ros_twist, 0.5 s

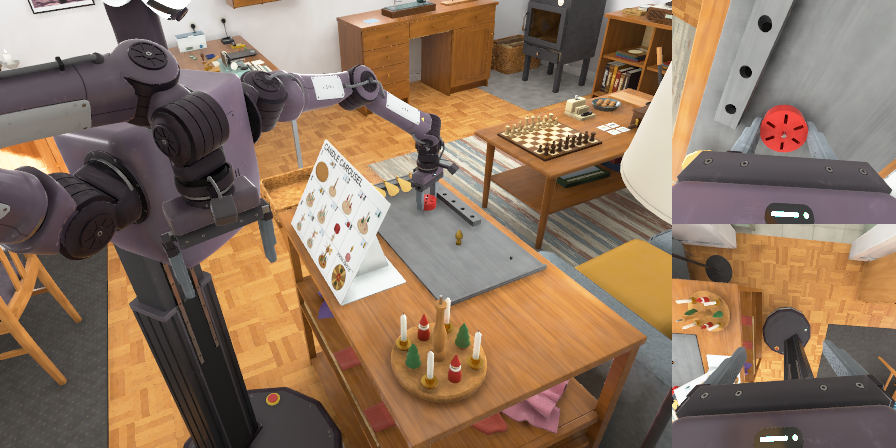R 292 -163 1242, 0 0 -100, -50 -87 0, 110. L 264 739 806, -1 0 -100, -26 -96 0, 61. Base. Camera 690 -515 1651, -43 70 -57, 88 47 -9

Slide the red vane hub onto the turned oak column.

right_twist: {linear: {x: 0.000, y: 0.000, z: 0.000}, angular: {x: 0.00, y: 0.00, z: 0.00}}
right_gripper: {position: 0.110}
left_twist: {linear: {x: 0.015, y: -0.046, z: 0.085}, angular: {x: 0.00, y: 0.00, z: -0.03}}
left_gripper: {position: 0.051}
cmd_vel: {linear: {x: 0.000, y: 0.000}, angular: {z: 0.000}}
